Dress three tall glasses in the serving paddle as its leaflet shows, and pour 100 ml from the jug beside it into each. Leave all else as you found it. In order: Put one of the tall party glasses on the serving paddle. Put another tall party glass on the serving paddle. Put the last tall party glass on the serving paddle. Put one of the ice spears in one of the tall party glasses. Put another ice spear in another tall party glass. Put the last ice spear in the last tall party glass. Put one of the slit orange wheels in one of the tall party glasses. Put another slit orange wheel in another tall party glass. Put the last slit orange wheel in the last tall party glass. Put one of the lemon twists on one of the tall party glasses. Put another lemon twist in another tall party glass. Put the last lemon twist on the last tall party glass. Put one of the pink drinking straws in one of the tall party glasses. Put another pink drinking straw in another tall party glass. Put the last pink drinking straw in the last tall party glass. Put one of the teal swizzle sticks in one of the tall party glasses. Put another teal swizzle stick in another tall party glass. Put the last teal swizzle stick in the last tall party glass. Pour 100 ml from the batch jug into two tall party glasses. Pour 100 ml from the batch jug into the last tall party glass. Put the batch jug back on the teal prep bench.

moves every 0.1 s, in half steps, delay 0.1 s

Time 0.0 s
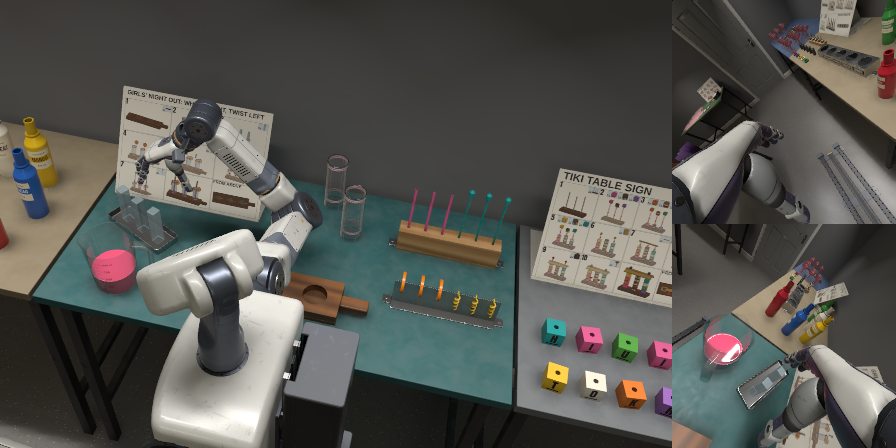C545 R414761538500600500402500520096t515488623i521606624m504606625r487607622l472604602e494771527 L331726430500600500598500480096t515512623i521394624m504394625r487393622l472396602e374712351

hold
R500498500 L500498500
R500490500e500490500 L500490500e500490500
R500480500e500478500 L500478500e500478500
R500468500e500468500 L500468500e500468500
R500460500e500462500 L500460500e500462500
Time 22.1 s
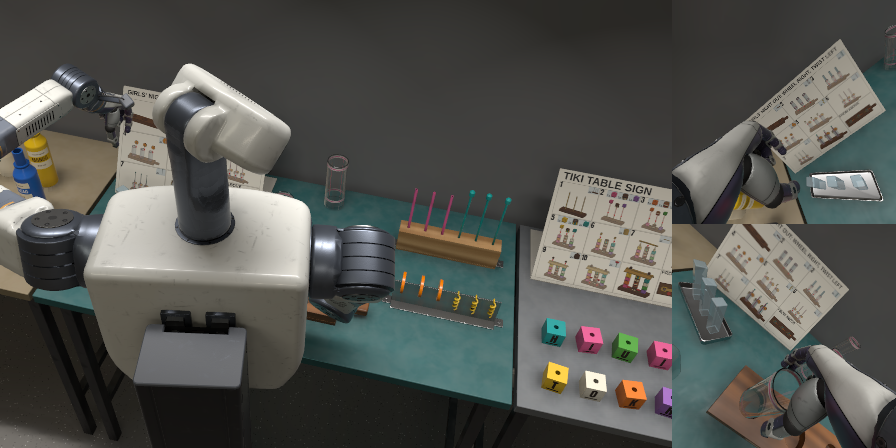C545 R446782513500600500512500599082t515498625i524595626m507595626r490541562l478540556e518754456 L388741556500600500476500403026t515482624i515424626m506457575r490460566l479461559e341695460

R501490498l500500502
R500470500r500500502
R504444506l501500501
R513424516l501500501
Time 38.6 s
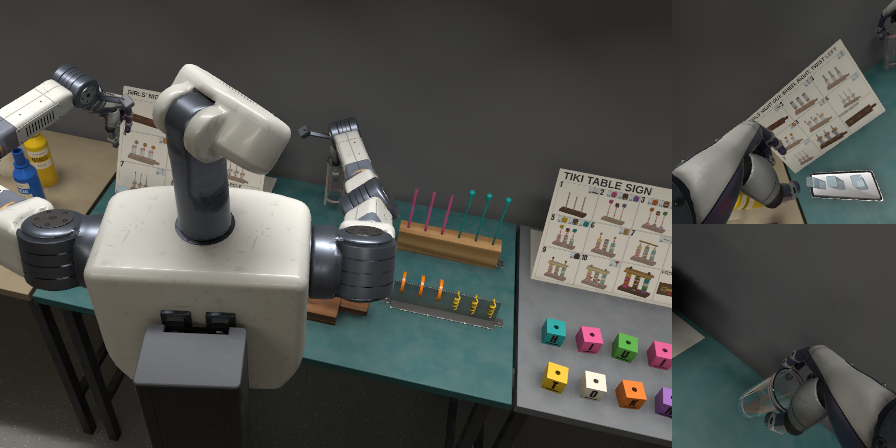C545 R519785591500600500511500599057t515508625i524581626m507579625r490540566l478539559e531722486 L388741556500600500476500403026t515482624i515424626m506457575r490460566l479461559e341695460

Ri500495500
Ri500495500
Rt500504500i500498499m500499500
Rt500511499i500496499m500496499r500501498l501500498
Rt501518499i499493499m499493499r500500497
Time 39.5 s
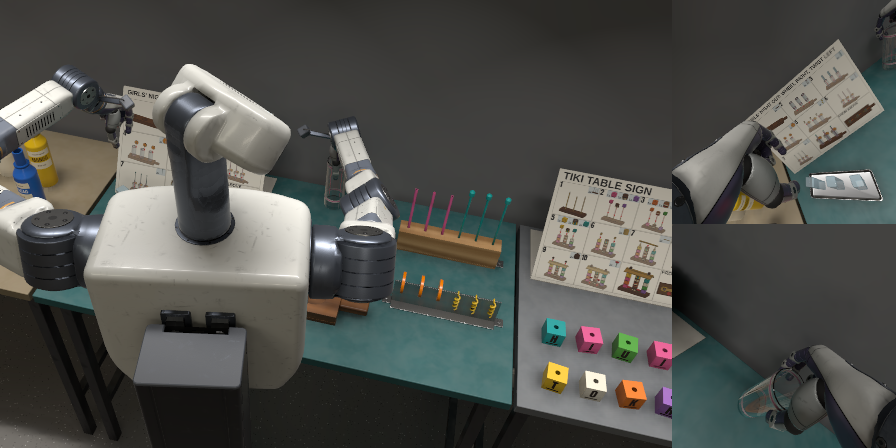C545 R519784591500600500511500599051t515511625i524577625m506577625r490540562l479540556e531722486 L389742555500600500474500403026t515482624i515424626m506457575r490460566l479461559e341695460

R500422478r500500497l500500498 L540574468500532500500
R495430451e561530468 L546588462500538500500
R490458419r500501497l500501498e569548449 L552594460500540500500
R488490397e568558434 L543598465500534500500
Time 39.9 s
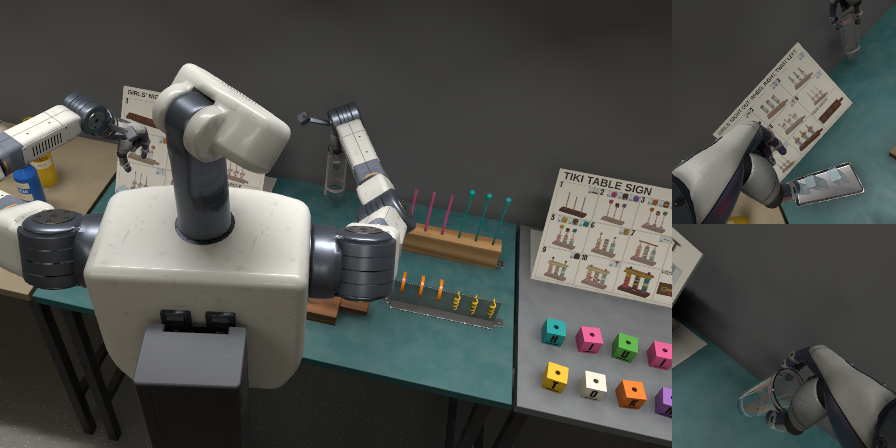C545 R518770585500600501511499599051t515511625i524576625m506577625r490540559l479540554e540726483 L397757549499600500453499412027t515482624i515424626m506457575r490460566l479461559e341701459

R488500391e560556431 L531602475501524498500
R487500393t501519498r500501498l500501498e553546433 L516590485501514498500
R485500392e546540434 L505568493
R484500389e544534435 L501540498
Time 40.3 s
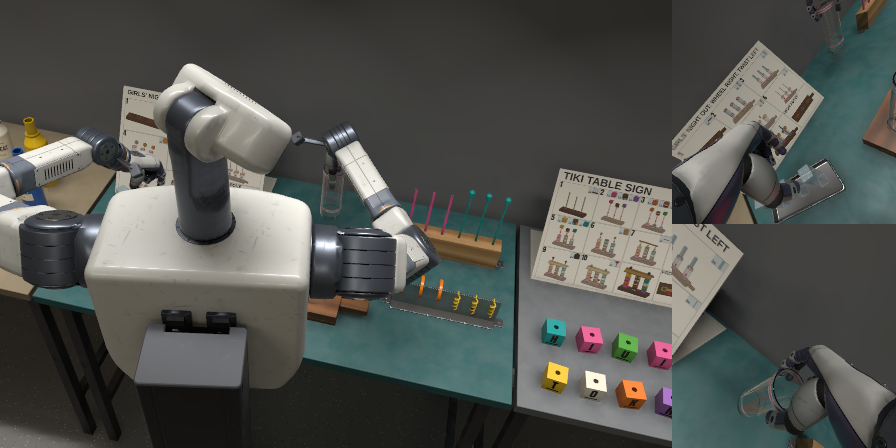C545 R516770566500600501512499599051t515510625i524576625m506577625r490541558l478541552e552737469 L402775545500600500440500420027t515482624i515424626m506457575r490460566l479461559e344708459

R487500388r500502499
R488500391
R488500391
R485500392
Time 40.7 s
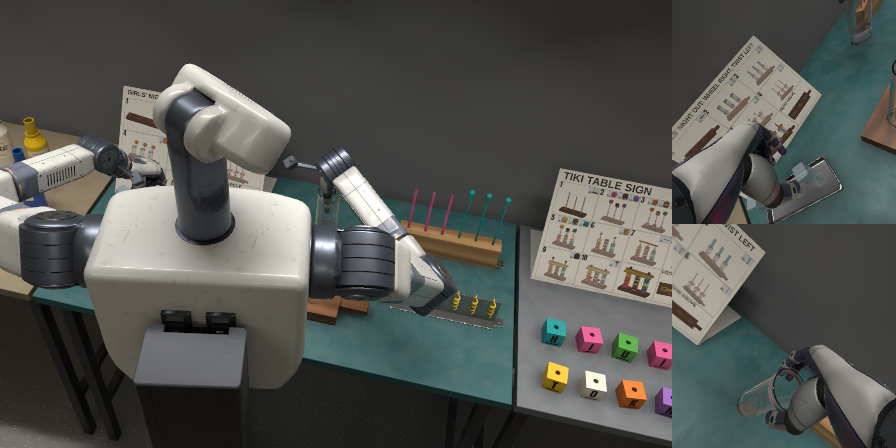C545 R513770541500600501511499599051t515510625i524576625m506577625r490543556l478541551e561743456 L403780544500600500440500420027t515482624i515424626m506457575r490460566l479461559e345710459

R485500392
R487500393
R486502390e526508442
R487502394e525504445 L500500500
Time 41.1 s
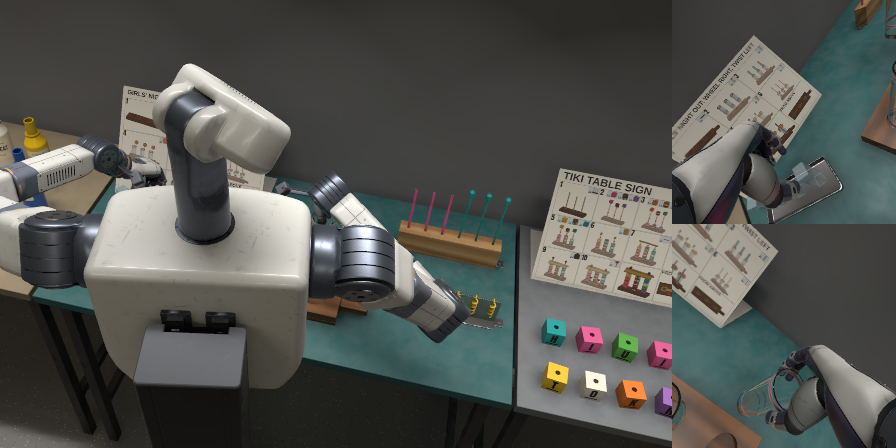C545 R510770519500600501511499599051t515510625i524576625m506577625r490543556l478541551e566747443 L402780544500600500440500420027t515482624i515424626m506457575r490460566l479461559e345710459

R488502401
R489510423
R494522455
R496524481
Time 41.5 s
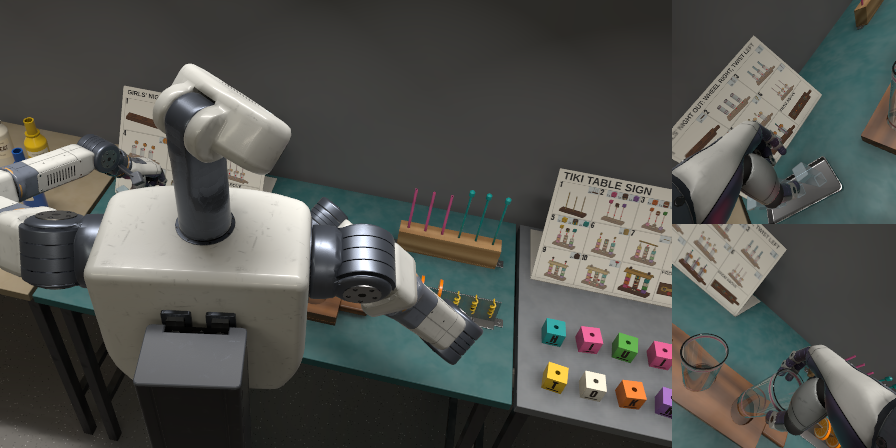C545 R507772501500600501511499599051t515510625i524576625m506577625r490543556l478541551e571748432 L403780544500600500440500420027t515482624i515424626m506457575r490460566l479461559e345710459

hold
hold
hold
R500498500
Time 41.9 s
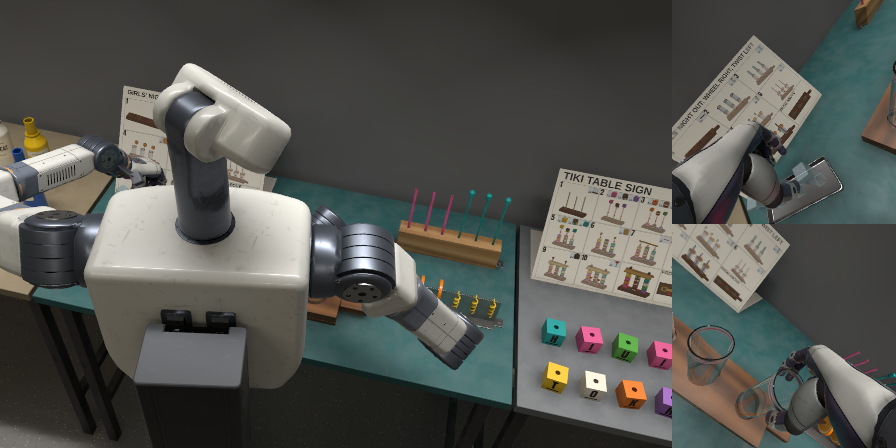C545 R507774500500600500511500599051t515510625i524576625m506577625r490543556l478541551e571749429 L402780544500600500440500420027t515482624i515424626m506457575r490460566l479461559e345710459

hold
hold
Rt502519498
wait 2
R500502500
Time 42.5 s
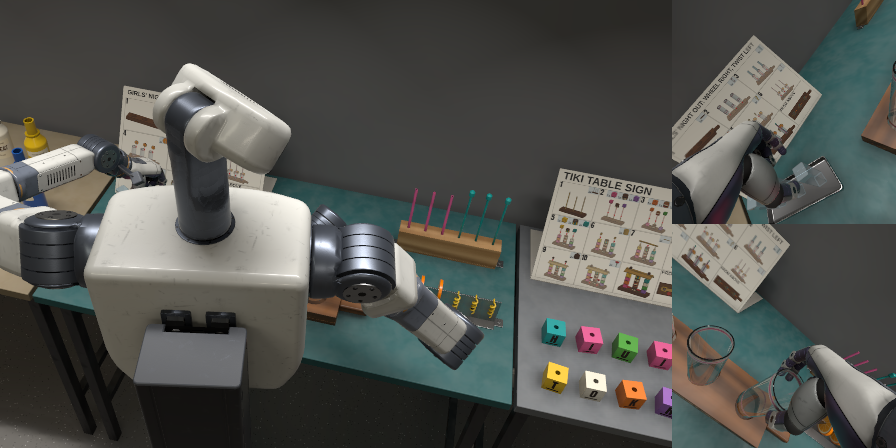C545 R507774500500600500511500599051t515510625i524576625m506577625r490543556l478541551e571748429 L402780544500600500440500420027t515482624i515424626m506457575r490460566l479461559e345710459

R501506498
R501510498
R501510498
R500510500
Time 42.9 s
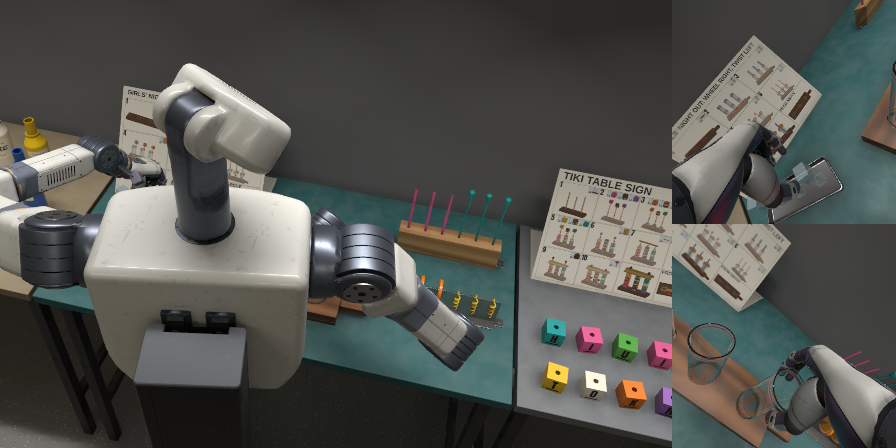C545 R507776500500600500511500599051t515510625i524576625m506577625r490543556l478541551e571749429 L402780544500600500440500420027t515482624i515424626m506457575r490460566l479461559e345710459

R500512500
R500512500
R498510499
R498510499
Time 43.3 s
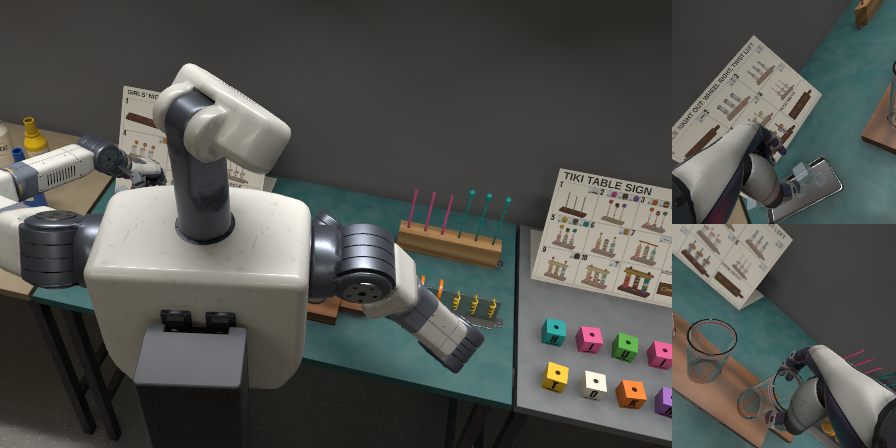C545 R507778500500600500511500599051t515510625i524576625m506577625r490543556l478541551e571749428 L402780544500600500440500420027t515482624i515424626m506457575r490460566l479461559e345710459

R500510500
R500512500
R500510500
R500510500
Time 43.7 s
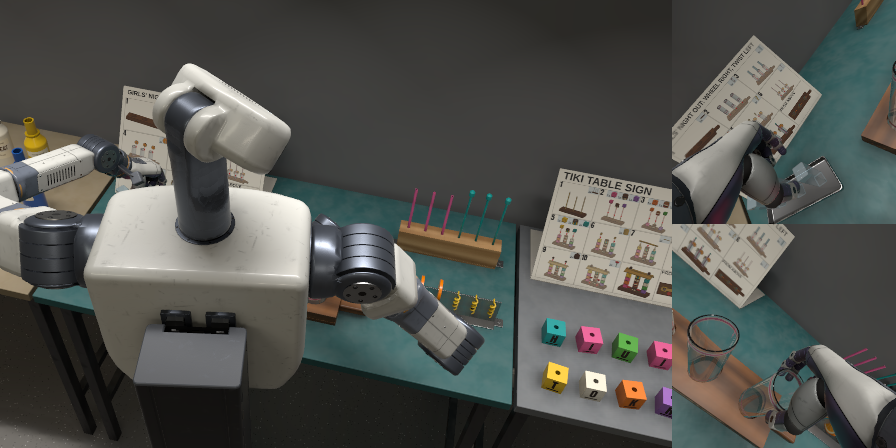C545 R507781500500600500511500599051t515510625i524576625m506577625r490543556l478541551e571749427 L402780544500600500440500420027t515482624i515424626m506457575r490460566l479461559e345710459

R500510500
R501510498
R500498500
hold
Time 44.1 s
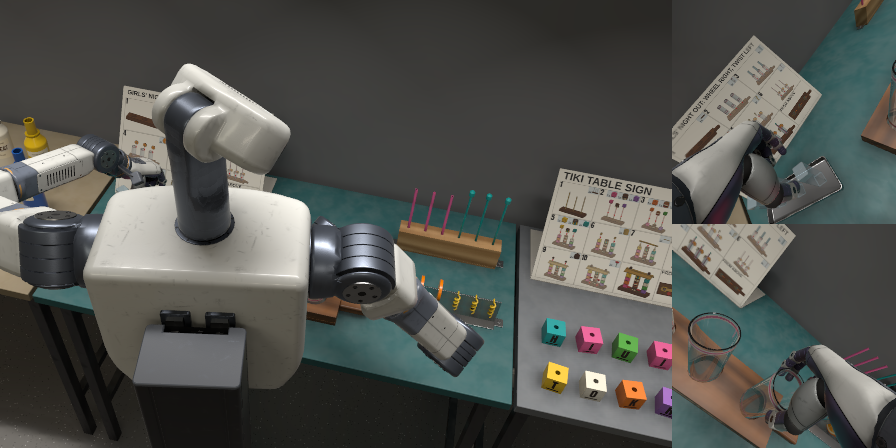C545 R507782500500600501511499599051t516510625i524576625m506577625r490543556l478541551e571749426 L402780544500600500440500420027t515482624i515424626m506457575r490460566l479461559e345710459

hold
hold
hold
hold
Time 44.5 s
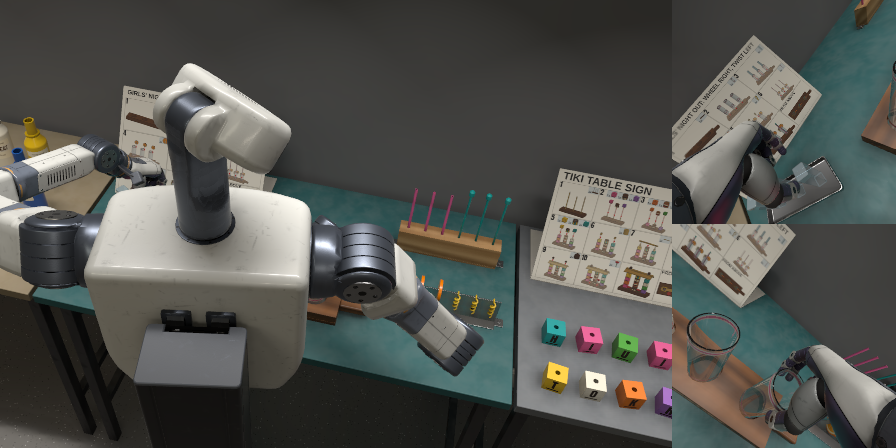C545 R507782500500600500511500599051t516510625i524576625m506577625r490543556l478541551e571749426 L402780544500600500440500420027t515482624i515424626m506457575r490460566l479461559e345710459

R501500498 L500514500500496500500
L501530498500494500500
L503546497500492500500
L503548499500490500500
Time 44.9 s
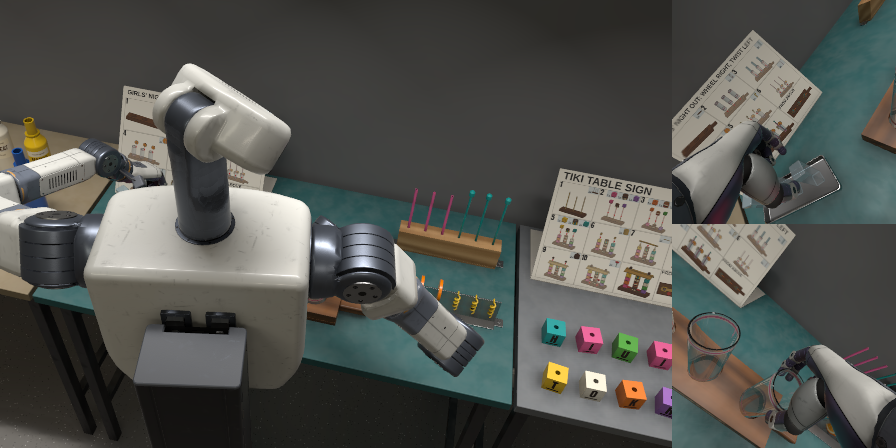C545 R507782500500600500511500599051t516510625i524576625m506577625r490543556l478541551e571749426 L402783544500600500442500419027t515482624i515424626m506457575r490460566l479461559e345712459

L503542499500492500500
L500528500500494500500
L501516498
hold
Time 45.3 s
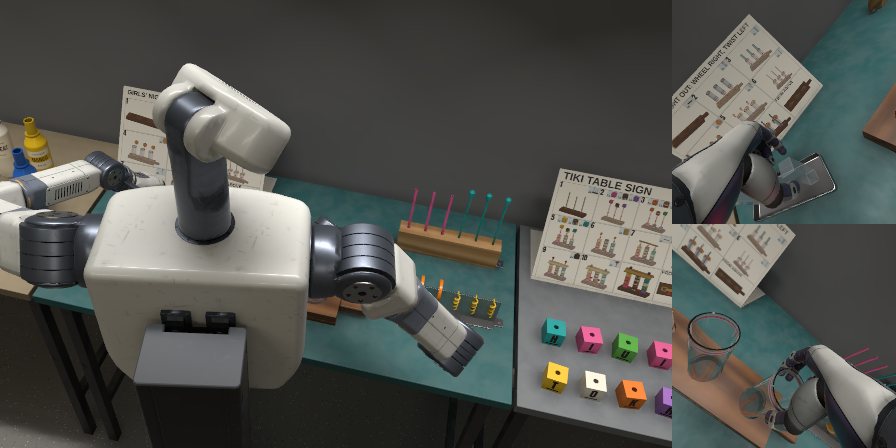C545 R507782500500600500511500599051t516510625i524576625m506577625r490543556l478541551e571749426 L403791544500600499446500416027t515482624i515424626m506457575r490460566l479461559e348715459

L500500500
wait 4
Rt500510499i499495499m500496499 Lt500494500i500506500
Rt501500500i500499500m500499500
Rt500498500i500502500m500502500 Li500506500
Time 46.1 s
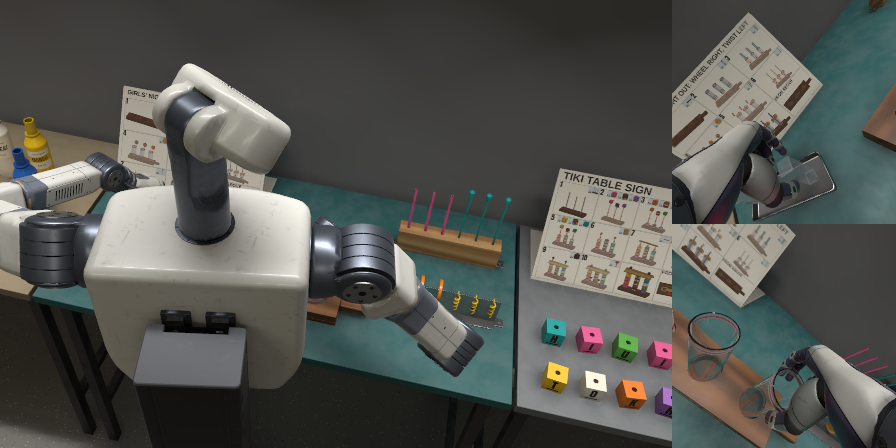C545 R507782500500600500511500599052t515510625i524577625m506577625r490543556l478541551e571749426 L403791544500600500447500415023t515479624i515427626m506457575r490460566l479461559e348716459

Rt500496500i500504500m500504500 Lt500496500i500506500
Rt500491500i500514500m500513500r500499502l500499501 Lt500496500i500506500
Rt499487500i500519500m500517501r500497503l501497503 Lt500496500i500506500
Rt499493500i500514500r500498506l501498505 Lt500496500i500506500
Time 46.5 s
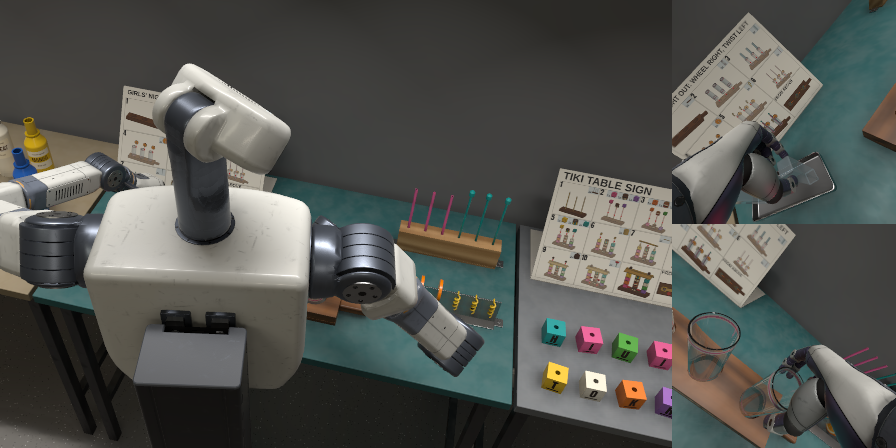C545 R507782500500600500511500599068t516503625i524586626m506586625r490542557l478541551e571749426 L403791544500600500447500415014t515474624i515434626m506457575r490460566l479461559e348716459

Ri500505500m500506500r500499504 Lt500495500
Rl500500502 Lt500496499i500505498m500500499
Rr500500502l500501503 Lt501492498i502509497m500500497r500500497l500499498
R500488500l500500504 L500488500l501500497
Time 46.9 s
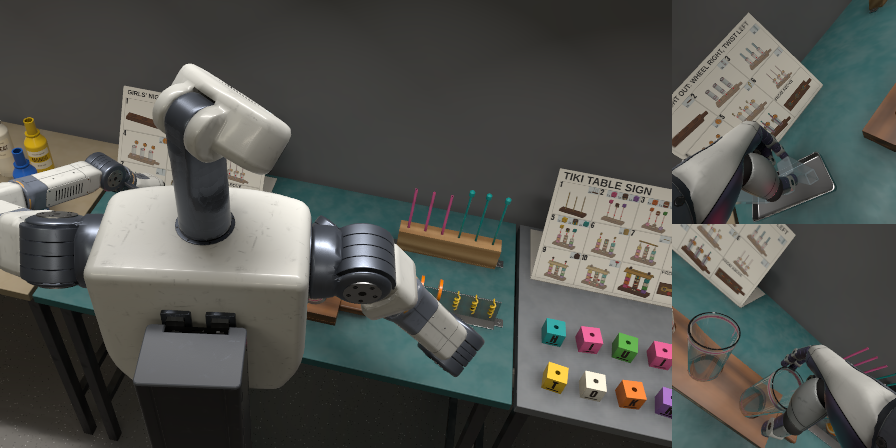C545 R507782500500600500511500599082t515498625i524596626m506595625r490541562l478539556e571749426 L403791544500600500447500416011t515473625i515437626m506456574r490460566l479461559e348716459

R500466500r500500502l500500503 L500466500t501490498i502509498m500500497r500500497l501500497
R504440500500496500500r500500502 L508438497502496501500m500500497r500500497l501499498
R513424501500490500500r500500502 L523416490500494500500m500500497r500500497l501500498
R527434502500480500500r500500502 L546410481500490500500m500500497r500500497l500500498
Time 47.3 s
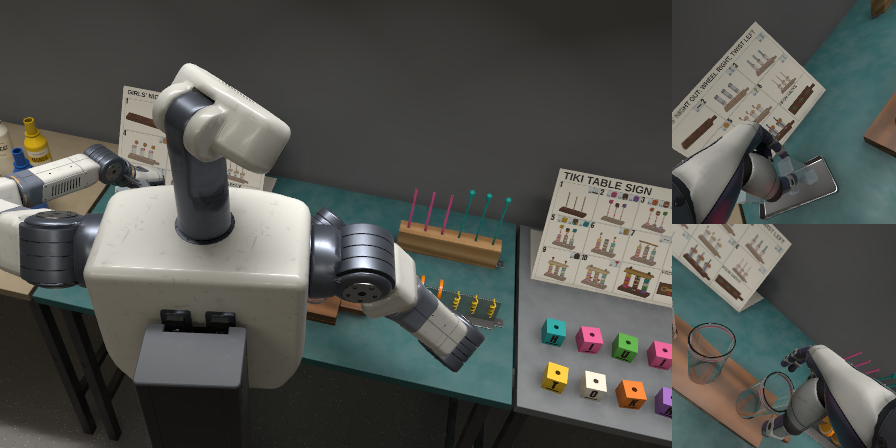C545 R508773500500600500510500600082t515498625i524595626m506595625r490541564l478539559e571749428 L404783543500600500448500415011t515472625i516437626m506456570r490460562l479460556e346713458

R542464503500468500500 L568412474500484500500
R550492504500462500500 L581424467500480500500m500500497r500500497l500500498e508488518
R554504503500460500500 L588426465500480500500
R552504503500460500500 L584428464498480499500i500510497m500500497r500499498l500499498
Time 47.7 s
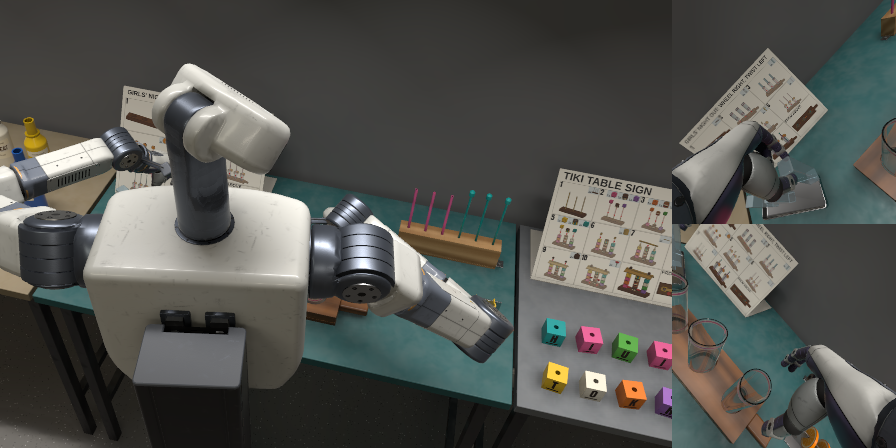C545 R516767501500600500488500599082t515498625i524595626m506595625r490540566l478539559e582739428 L417766538500600500458500409011t515472625i516437626m506456567r490460559l479460553e345710459

R552504503500458500500 L584428465498480499500
R550502504500458500500 L582430465500480500500m500499497r499499499l500499499
R550502504499460502500 L584430465500482500500
R552502505499460502500 L589440463499484502500r500499499l500499499e562496558
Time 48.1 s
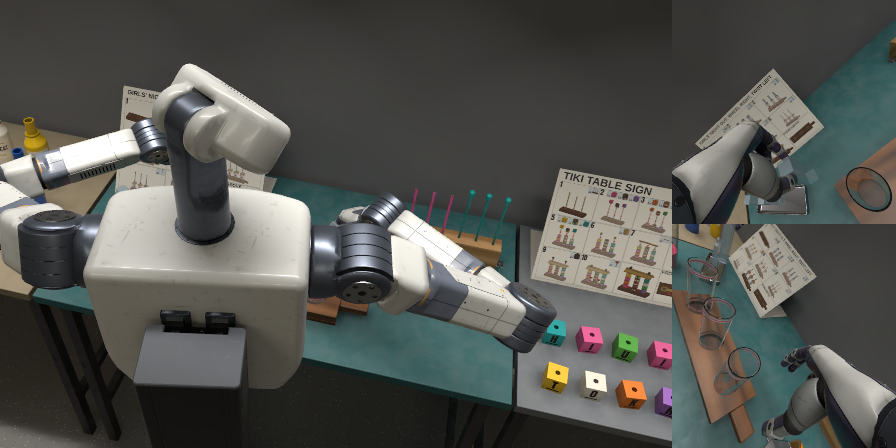C545 R526768501501600500460500591082t515498625i524595626m506595625r490540566l478539559e595722423 L434752531500600501471501404011t515472625i515437626m506456564r490459557l478459552e351710467

R554504505500460500500 L598454460497488501500e573496562
R552510505500460500500 L604476458497492501500e583506557
R552514505500460500500 L604492456r499499499e586512550
R552516505500460500500 L607500455500500500500
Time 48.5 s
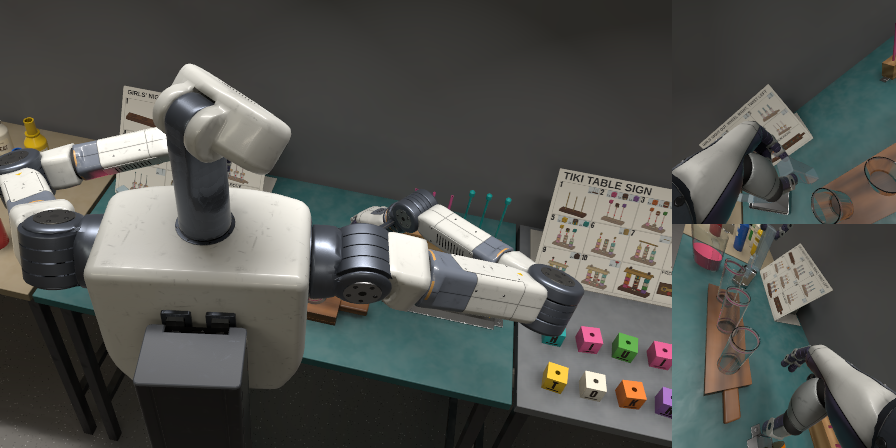C545 R536769502500600500436500577082t515498625i524595626m506595625r490540566l478539559e602707421 L454744523500600500478500402011t515472625i515437626m506455563r490458557l478458551e365710478

R551520502500460500500 L607502455
R551522502499458502500 L607502455
R551524502499458502500 L604504456
R550524504502458501500 L607502455e607506521
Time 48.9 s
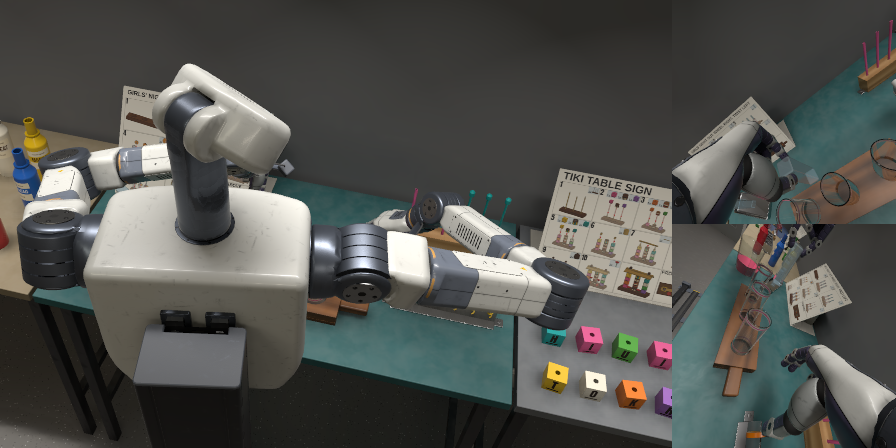C545 R547773503500600500417500556082t515498625i524595626m506595625r490540566l478539559e603703421 L475744514500600500478500402011t515472625i515437626m506455563r489458556l478458551e385713486

R550524504502460501500 L607502455e609502516
R550526504500460500500 L604502456e608500509
R546530503498462499500 L600502457e602498502
R535534503501470498500 L584500464e586480505
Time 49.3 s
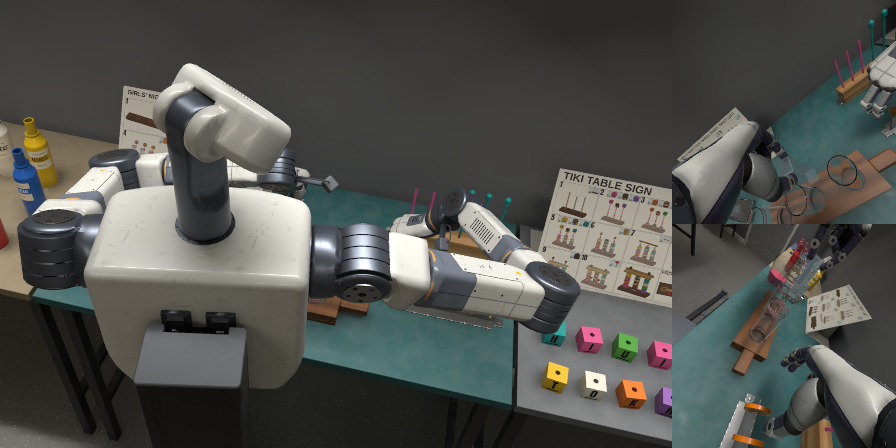C545 R556777504499600500406499534082t515498625i524595626m506595625r490540566l478539559e602708423 L494745506500600500478500402011t515472625i515437626m506455563r489458556l478458551e407714489

R521538501501482498500 L561500474e558464509
R508532501 L534500485e535466509
L513500494e513482505
hold
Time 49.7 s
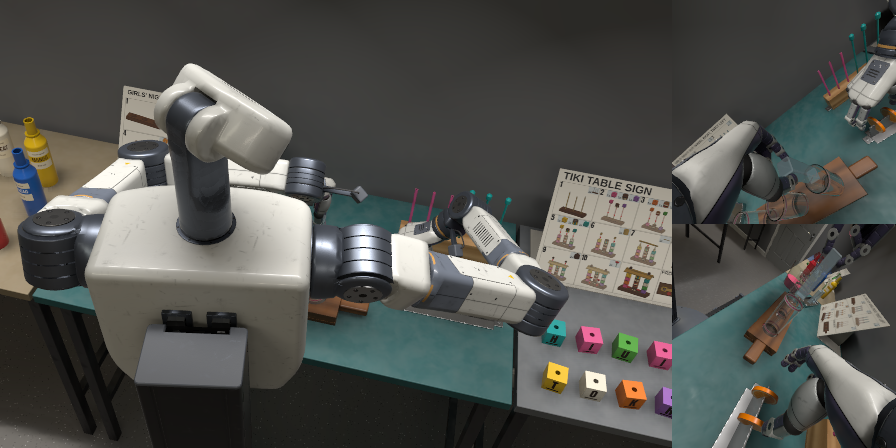C545 R561785504500600500402500520082t515498625i524595626m506595625r490540566l478539559e599714426 L508745500500600500478500402011t515472625i515437626m506455563r489458556l478458551e420709491

hold
hold
hold
hold
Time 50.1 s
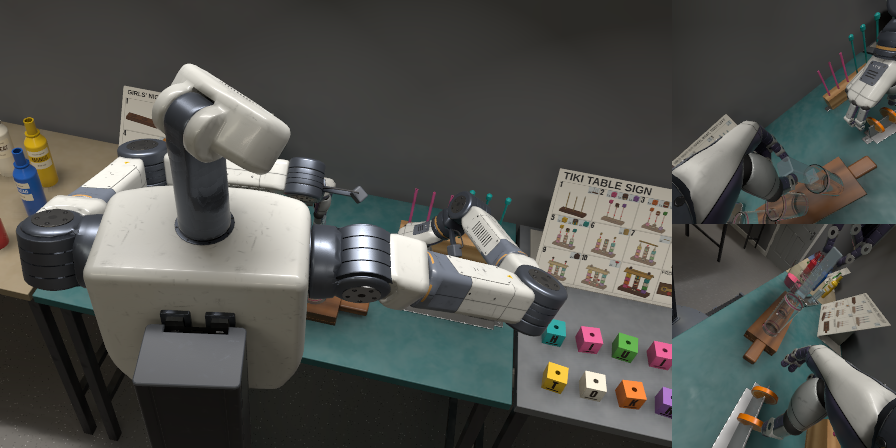C545 R561785504500600500402500520082t515498625i524595626m506595625r490540566l478539559e599714426 L507745500500600500478500402011t515472625i515437626m506455563r489458556l478458551e420708491

hold
hold
L499516502498500499500e497496501
L499536504496500500500e494502500
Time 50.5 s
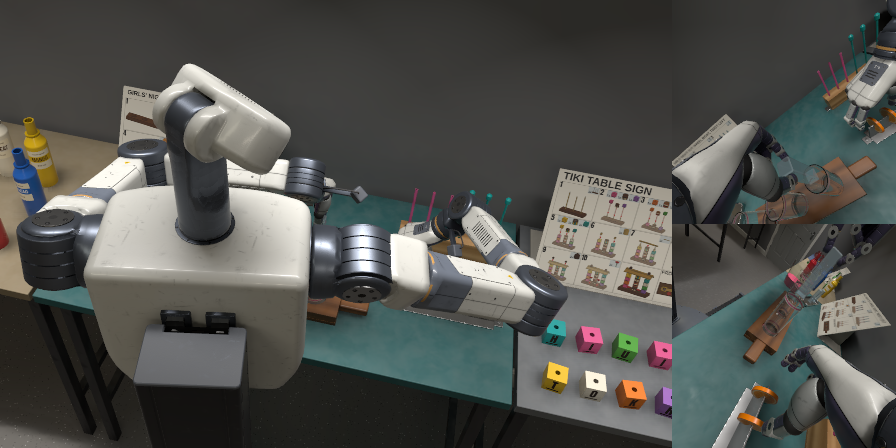C545 R561785504500600500402500520082t515498625i524595626m506595625r490540566l478539559e599714426 L508745500500600500478500402011t515472625i515437626m506455563r489458556l478458551e420708491

L499552504e493516495
L499558502e495526492
L499562497498500499500e493530489
L497562497e493528489
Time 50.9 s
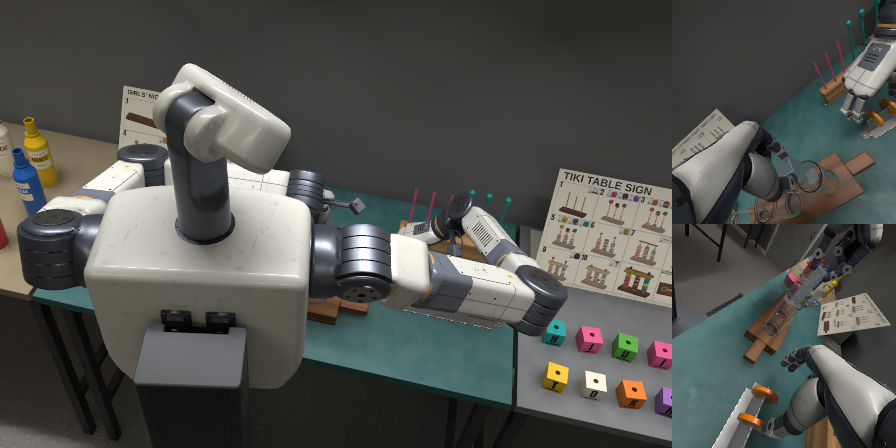C545 R561785504500600500402500520082t515498625i524595626m506595625r490540566l478539559e599714426 L507756500500600498478498402011t515472625i515437626m506455563r489458556l478458551e419711490

L498564495e497538484
L500562494e497546480
L500552494e497550475
R500500500 L500536496e496544477
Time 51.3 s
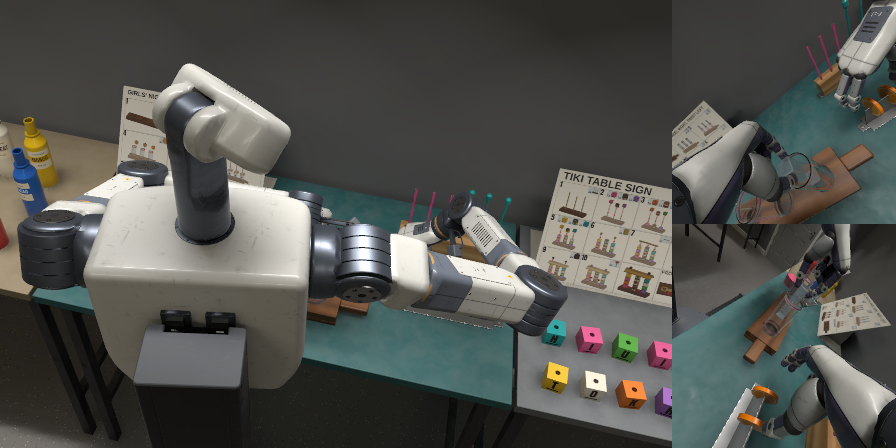C545 R561785504500600500402500520082t515498625i524595626m506595625r490540566l478539559e599714426 L507769499500600497478497402011t515472625i515437626m506455563r489458556l478458551e418718487

L499518497e497528484
L500506500
hold
hold
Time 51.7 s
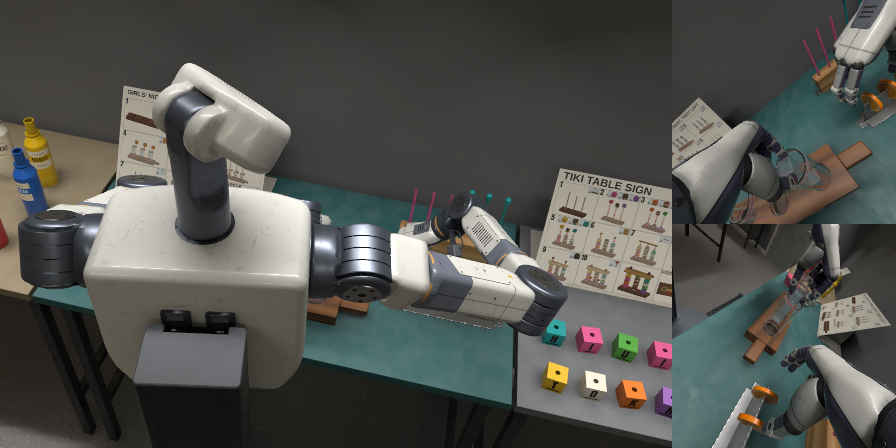C545 R561785504500600500402500520082t515498625i524595626m506595625r490540566l478539559e599714426 L507772499500600497478497402011t515472625i515437626m506455563r489458556l478458551e418724484

L500500500
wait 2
Ri499500500m500499500
Rt500498500i497503500m499486498
Rt500494499i494507499m498461482
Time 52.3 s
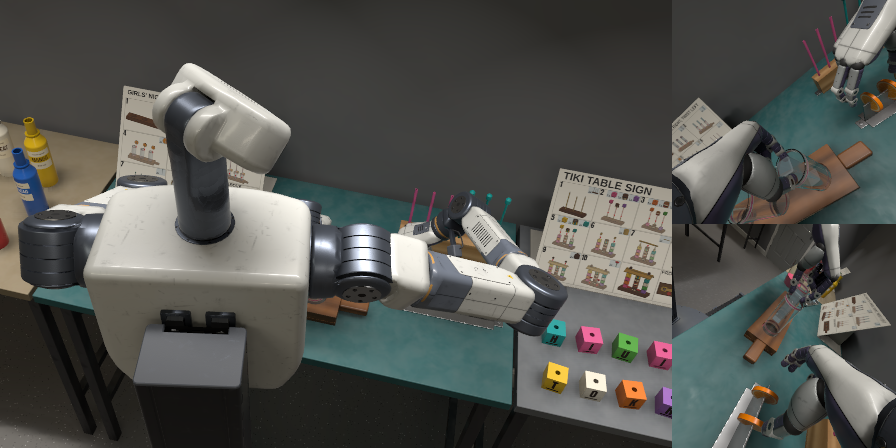C545 R561785504500600500402500520082t515498625i524596626m506594625r490540566l478539559e599714426 L507772499500600497478497402011t515472625i515437626m506455563r489458556l478458551e418724484

Rt500491499i493509499m499455463
Rt500492498i494506498m501466458
Ri497503499m501486471
Rm501496488
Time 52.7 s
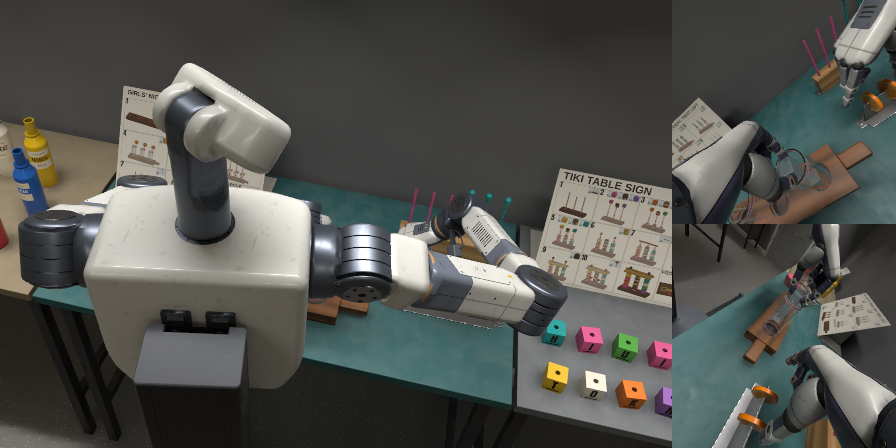C545 R561785504500600500402500520070t515489623i516604624m505545585r490540566l478539559e599714426 L507772499500600497478497402011t515472625i515437626m506455563r489458556l478458551e418724484

Rm501499494
Rm500500495
hold
hold
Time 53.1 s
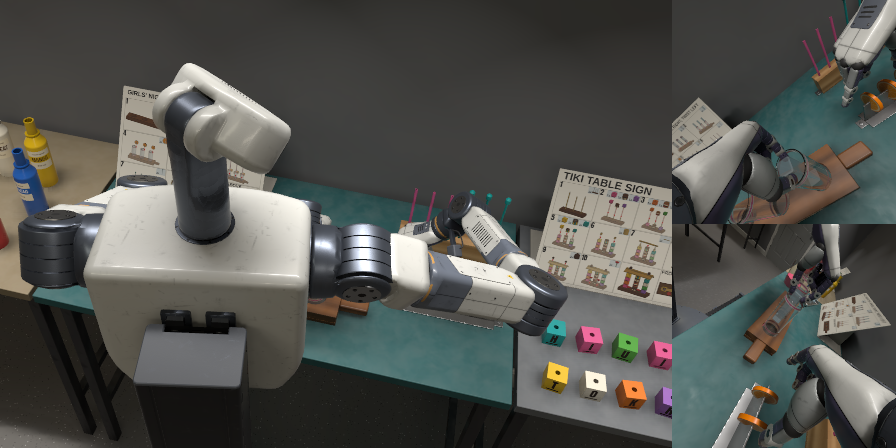C545 R561785504500600500402500520071t515488623i515606624m506543575r490540566l478539559e599714426 L507772499500600497478497402011t515472625i515437626m506455563r489458556l478458551e418724484

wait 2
Rt501508502i500496501 Lt500492498i501508498
Rt500519502i499489502 Lt500497499i501503499
Ri499488501 Lt500501500i500499500
Rt500513500i500487500 Lt500503500i499497500
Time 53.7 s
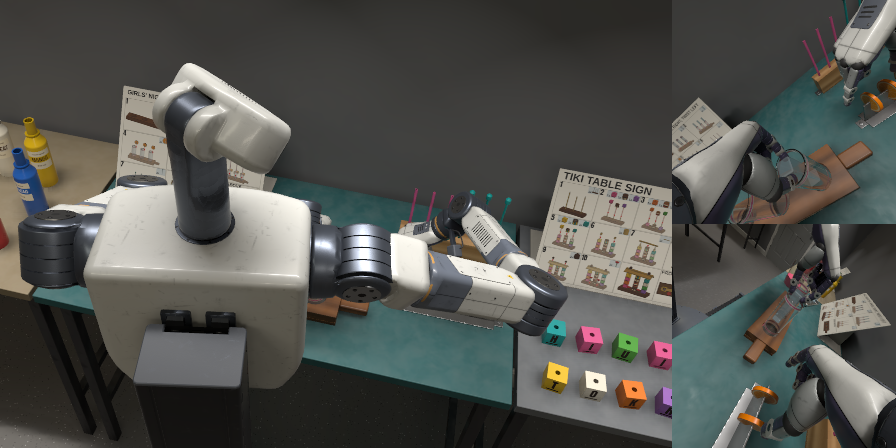C545 R561785504500600500402500520061t515496624i515600625m506543574r490540566l478539559e599714426 L507772499500600497478497402012t515473625i515437626m506455563r489458556l478458551e418724484

Rt500511500i500489500 Lt500505500i499495500
Rt500514500i500488500 Lt500511500i500487500m500500502r500502503l500501501
Rt500514500i500487500 Lt500508500i500490500m500501507r500502506l501502505
Rt500510500i500488500 Lt500504500m500500507r501502506l500501504
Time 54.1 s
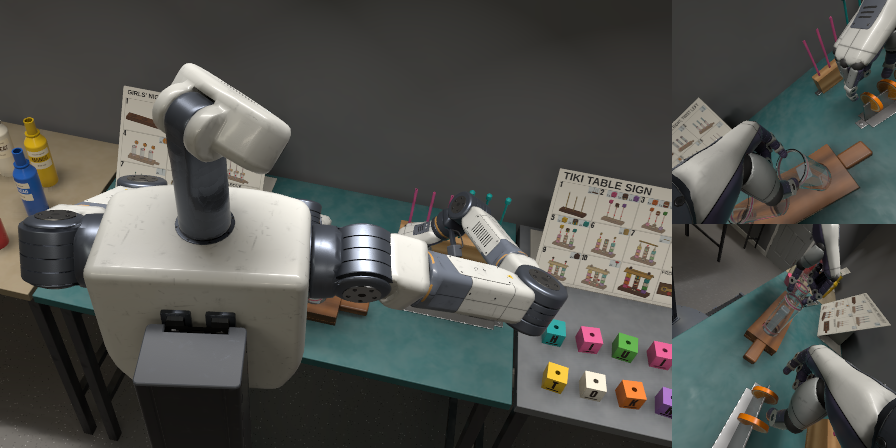C545 R561785504500600500402500520032t515516625i515582625m506543574r490540566l478539559e599714426 L507772499500600497478497402024t515481625i515427626m506455564r490459558l478459552e418724484

Rt500508500i500488500 Lm500500506r500500503l500501503
Rt500508500i500488500 Lm500500505r500500502l501502503
Rt501502499i501496499l501500500 Lm500501504r500500502l501501503
Rt500502500i500496500
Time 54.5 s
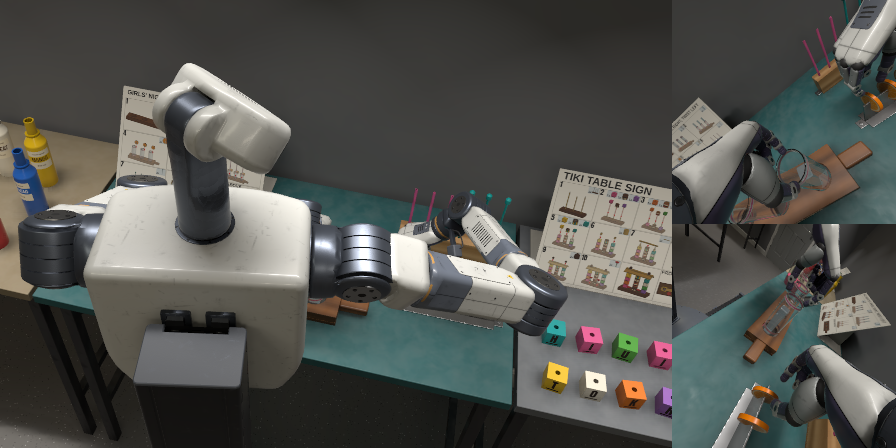C545 R561785504500600500402500520013t515527625i515568626m506543574r490540566l478539559e599714426 L507772499500600497478497402028t515483625i515424626m506456572r490460563l479461557e418724484

Rt500502499i500497499 Lr500500502l500500502
Rt500507499i500492499m500500498r500500498l500500498 Lr500500502
Rt500501500i500499500m500500501r499500500l500500501 Ll500500501
Rt500503500i500497500m501500500r500500499l500500499
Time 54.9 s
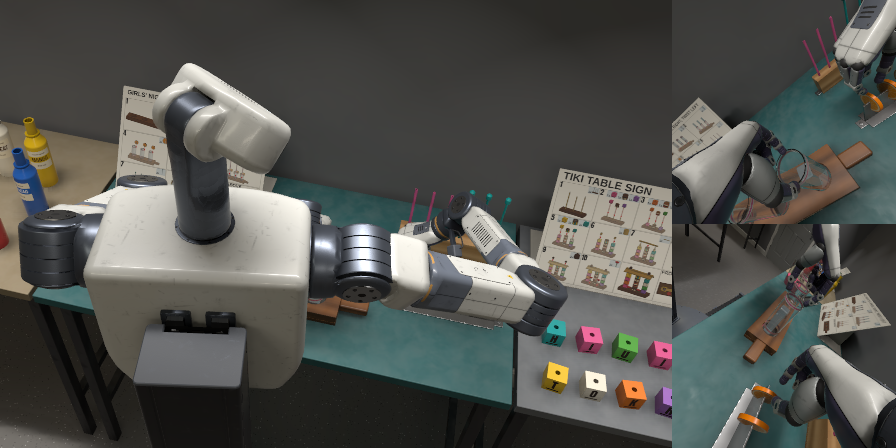C545 R561785504500600500402500520007t515531624i516563625m506543573r490540565l479539558e599714426 L507772499500600497478497402027t515483625i515424626m506457574r490460565l478462559e418724484

Rt500499500i500501500m500500501r500500501l500500501
Rt500504499i500495499m500500499r500500499l500500499 L500498500
Rt500498501i499502501m500500501r500500501l500500501 L500496500
Rt500498501 L494482504
L484468509500502500500
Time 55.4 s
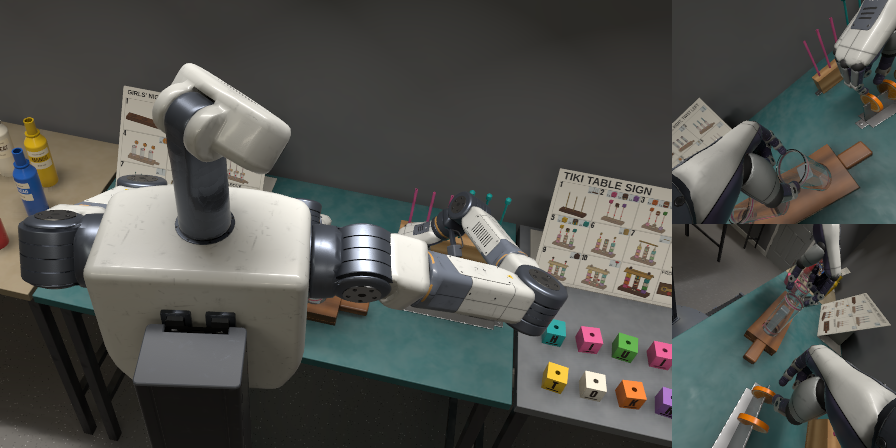C545 R561785504500600500402500520007t515531624i515563625m506543574r490540565l479539559e599714426 L507772499500600497478497402027t515483625i515424626m506457574r490460566l478461559e418724484

L454468521500504500500
L425484534500508500500
R498500499 L404496545500510500500e397482508
L399500547500510500500e390478501
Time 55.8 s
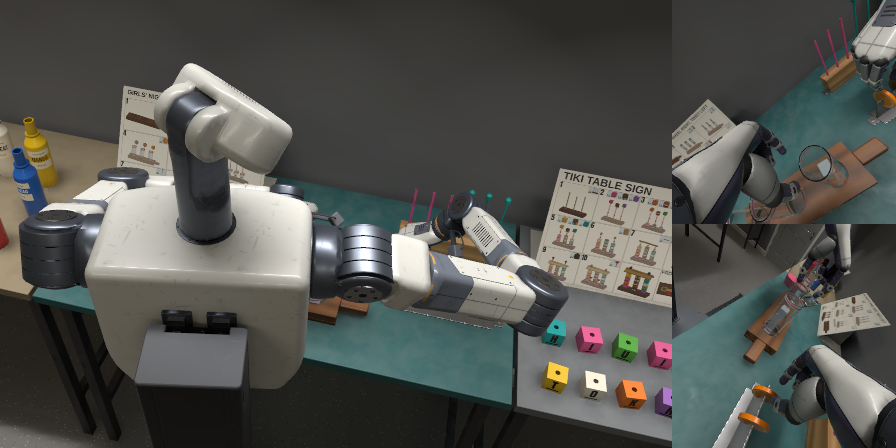C545 R561785504500600500402500520009t515530624i515565626m507543574r490540566l478539560e599714426 L499767503500600497475497403027t515483625i515424626m506457574r490460566l478461559e409722486

L399500547500510500500e389478494
L401500546500510500500e394478486
L401502546500510500500e395476479
L401502546502512501500e401474473
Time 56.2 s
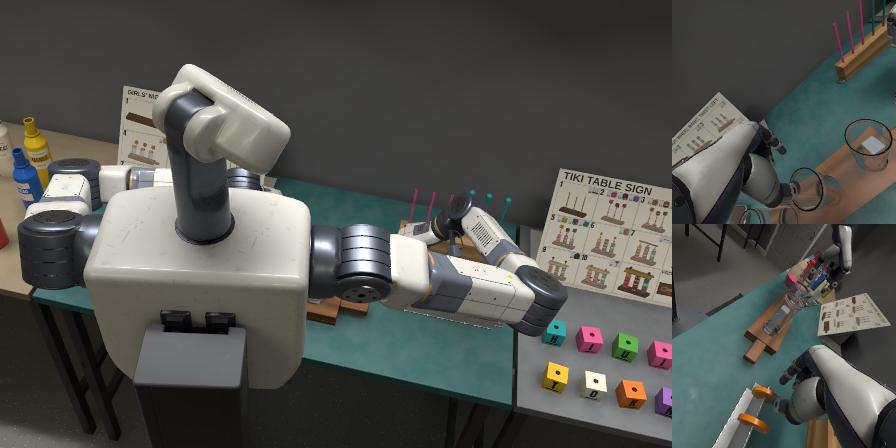C545 R561785504500600500402500520009t515530624i515565626m507543574r490540566l478539560e599714426 L476767513500600497468498405027t515483625i515424626m506457574r490460566l478461559e387718485

L399502547502512501500e407472469
L396500548500510500500e410470466
L399500547501510498500e420470463
L401502548501510498500e425470461
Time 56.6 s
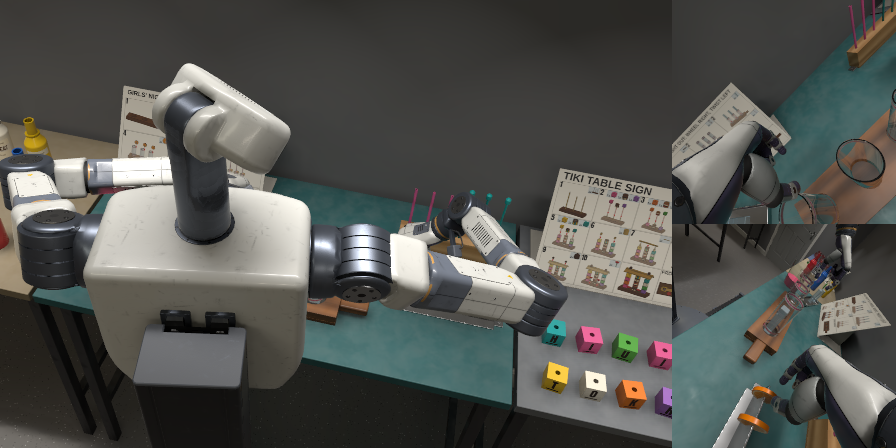C545 R561785504500600500402500520009t515530624i515565626m507543574r490540566l478539560e599714426 L456767523500600498460498408027t515483625i515424626m506457574r490460566l478461559e368712479

L401500546500510500500
L399502547500510500500
L401500548500510500500
L399502547502510501500
